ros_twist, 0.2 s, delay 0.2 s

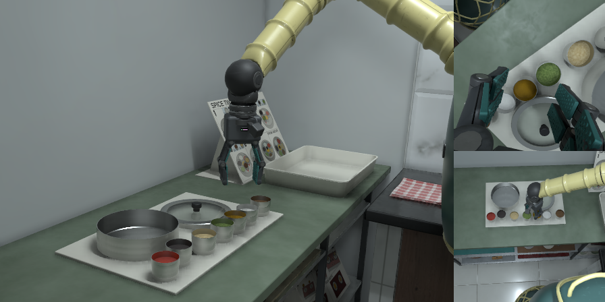R 632 25 165, -1 0 -100, 85 53 -1, 67. Base. Camera 207 1082 498, 39 -89 -23, -91 -41 4

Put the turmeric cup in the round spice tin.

twist: {linear: {x: 0.042, y: -0.051, z: -0.122}, angular: {x: -0.01, y: -0.01, z: -0.52}}
gripper: {position: 0.067}
cmd_vel: {linear: {x: 0.000, y: 0.000}, angular: {z: 0.00}}
